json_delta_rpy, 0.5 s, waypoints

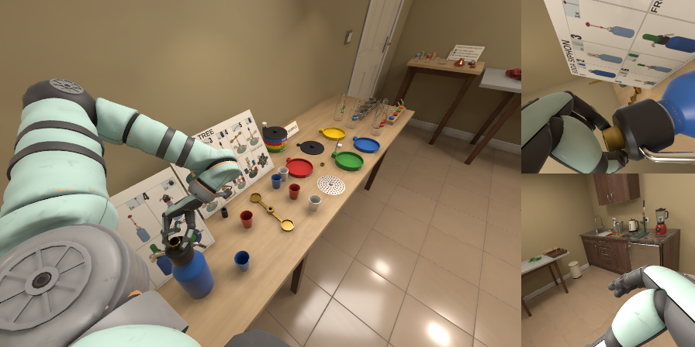R 501 -577 618, 80 24 -56, 29 -96 1, 81, tips 13 -10 103, 18 89 104, 3 90 105. L 170 346 238, -69 -43 -58, 54 -84 -2, 11, tips 12 -24 103, 13 -57 105, 5 -38 52. Base. Head 34 38. Camera 97 49 646, 61 44 -66, 56 -83 -4

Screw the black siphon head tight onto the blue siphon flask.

{"right": {"position": {"x": 0.0, "y": -0.1, "z": -0.1}, "thumb": {"thumb_x": 0.0, "thumb_y": 0.1, "thumb_z": 0.0}}, "left": {"position": {"x": 0.1, "y": 0.5, "z": -0.2}, "grip": 0.42, "thumb": {"thumb_x": 0.6, "thumb_y": 17.3, "thumb_z": 0.9}, "index": {"index_x": 0.0, "index_y": -15.8, "index_z": 0.5}, "middle": {"middle_x": 0.0, "middle_y": 0.9, "middle_z": 9.4}}, "base": {"forward": -0.1, "left": 0.0, "turn_left": 0.0}}
